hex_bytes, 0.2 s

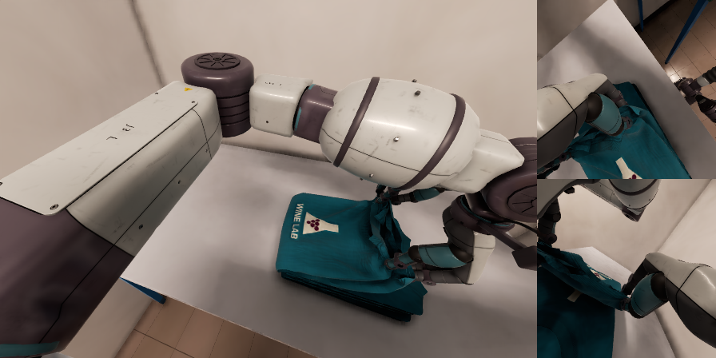R 337 397 345, -49 86 16, -82 -52 25, 0, tips 21 43 153, 31 64 155, 4 57 153. L 276 399 153, -58 80 17, -76 -60 25, 2, tips 20 -50 152, 28 -71 154, 7 -73 154. Base. Head 9 43. Camera 559, 0 68 73, 100 0 0

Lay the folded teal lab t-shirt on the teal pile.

7FE6D58517B481280DFFF8008008008008008008008008007FE6CA82A7B7812803FFF800800800800800800800800800800800800800800
